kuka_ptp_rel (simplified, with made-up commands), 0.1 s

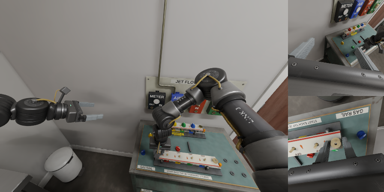R joints 102 13 -128 119 -53 -5 -157, 421 -137 116, 1 0 -100, 23 97 0, 35. L joints 63 53 -37 125 -64 -4 -82, 535 181 387, 48 -73 -49, -83 -56 1, 110. Torso joints 797. Base. Camera 138 -12 713, 83 -11 -55, -14 -99 0

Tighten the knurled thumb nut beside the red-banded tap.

R: GRIP(19.8)
